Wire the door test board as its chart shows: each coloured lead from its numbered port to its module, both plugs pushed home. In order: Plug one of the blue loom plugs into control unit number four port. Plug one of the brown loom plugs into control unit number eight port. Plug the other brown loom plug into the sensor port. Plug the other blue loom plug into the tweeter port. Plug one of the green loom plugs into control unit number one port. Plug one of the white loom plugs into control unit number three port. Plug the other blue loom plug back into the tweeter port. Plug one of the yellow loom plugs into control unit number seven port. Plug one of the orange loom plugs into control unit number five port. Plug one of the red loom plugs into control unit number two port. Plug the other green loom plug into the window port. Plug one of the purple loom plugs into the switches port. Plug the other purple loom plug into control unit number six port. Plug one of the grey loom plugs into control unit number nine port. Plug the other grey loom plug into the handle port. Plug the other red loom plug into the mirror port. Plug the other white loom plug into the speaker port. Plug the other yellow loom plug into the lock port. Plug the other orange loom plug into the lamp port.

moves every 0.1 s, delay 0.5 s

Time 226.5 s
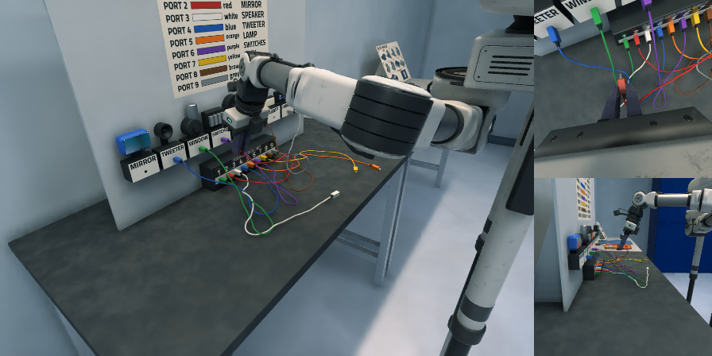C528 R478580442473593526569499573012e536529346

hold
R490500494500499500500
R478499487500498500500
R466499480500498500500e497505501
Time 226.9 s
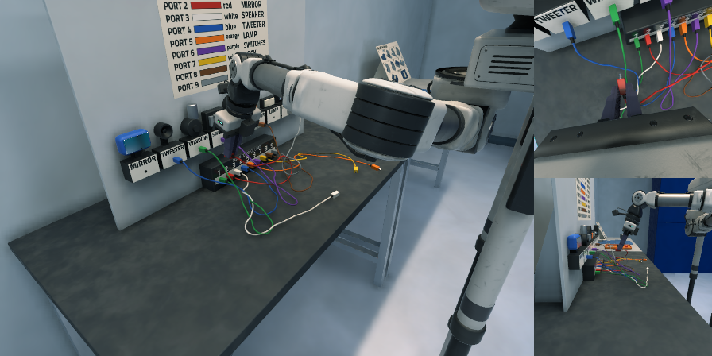C528 R473580438472593525566500575012e536530346

R459499476500498501500e496504503
R455500475500498501500e493508505
R455501477500498501500e490510508
R455502481e487507513
R456504483
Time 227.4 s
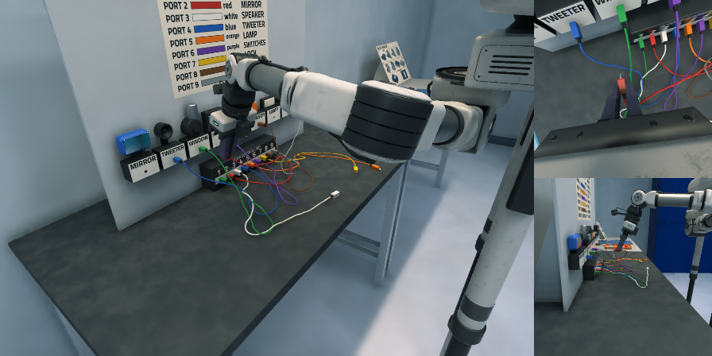C528 R469580436472593524565500576012e536531346

R460505487
R465506491
R472507496
R480507499
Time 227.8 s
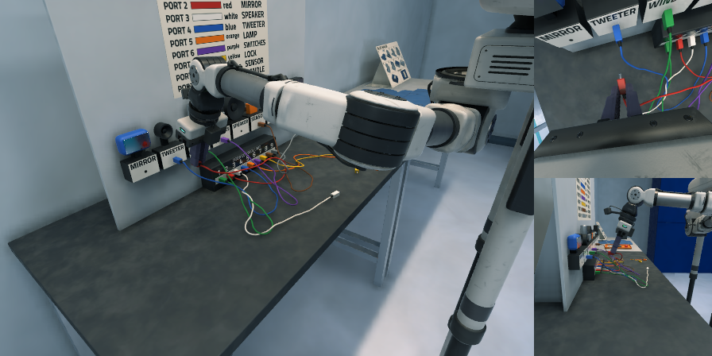C528 R454580427471593524563499578012e533534348

R488505501
R493503502500499500500
R496501502
hold
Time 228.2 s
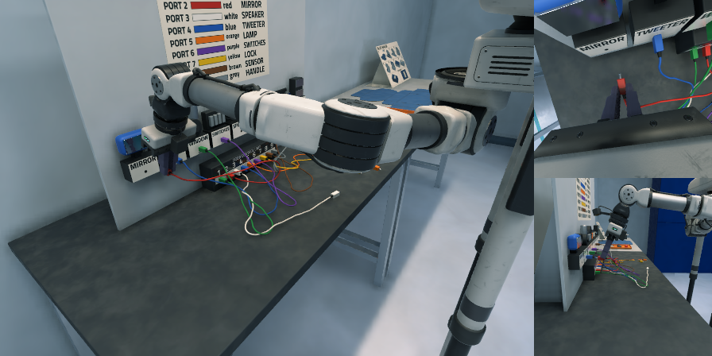C528 R435582420471593524563500578012e527538354

R500500501
hold
hold
hold
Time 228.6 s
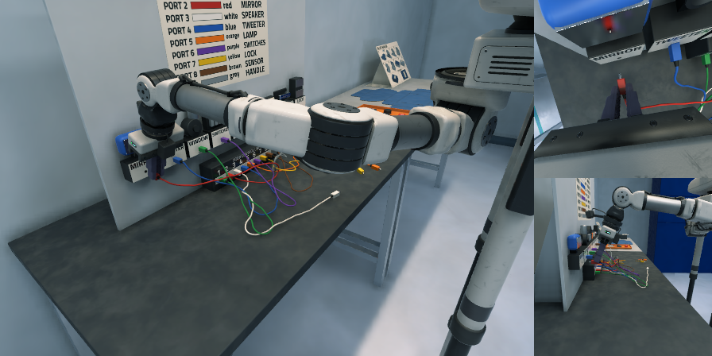C528 R429584419471593523562500578012e523540359

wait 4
R497501507e497497506
R494502513500501500500e493499512
R492502513e493499513
R493502507
R493500504
R494500505
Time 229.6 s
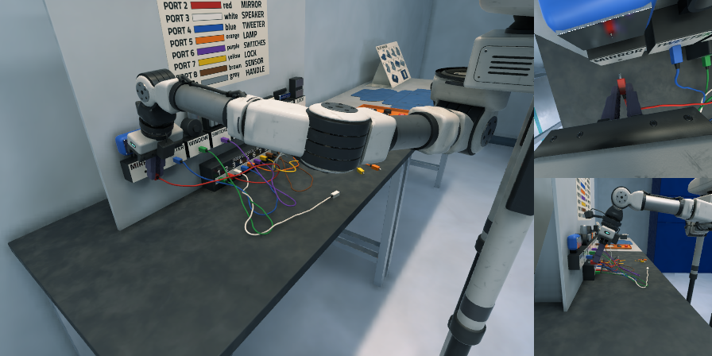C528 R429584420471593523562500579012e523540359

R494500506
R493500507
R493500507
R493500508
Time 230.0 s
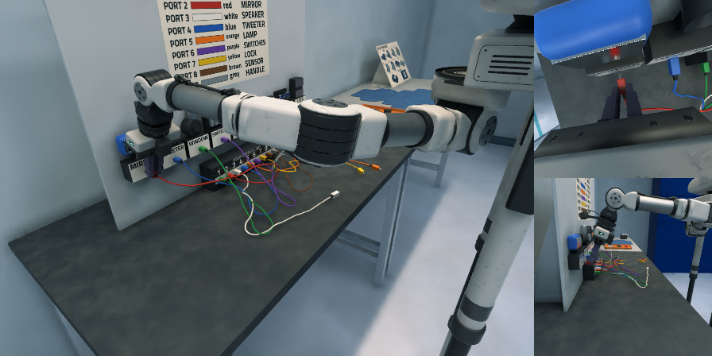C528 R426585424471593523563500578012e520540364

R494500506
hold
hold
R498500502
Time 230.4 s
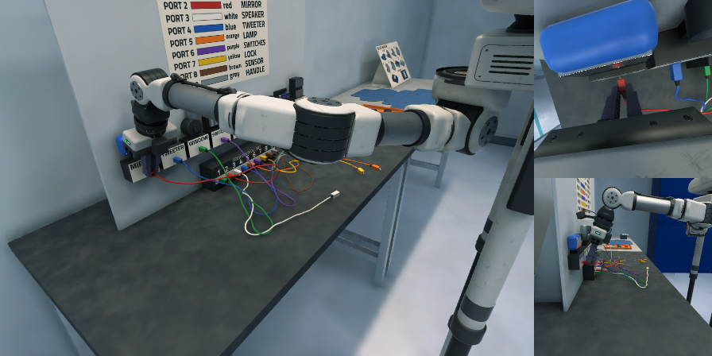C528 R424585425472593523562500578012e519540367

R501500499
R502500499
hold
hold
